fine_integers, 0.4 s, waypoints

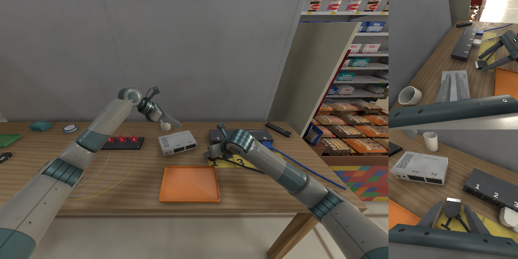R 689 -93 28, 59 23 -77, 37 -93 0, 70. L 778 81 143, 33 -64 -70, -89 -47 0, 15. Camera 145 0 553, 82 0 -57, 0 -100 0
68945,-9317,2771,-27912,-5310,-10063,6991,77773,8134,14272,22005,-13289,9314,1509

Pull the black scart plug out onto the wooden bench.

66943,-10309,9771,-27792,-5289,-10116,6991,77721,8217,14186,21965,-13230,9369,1509
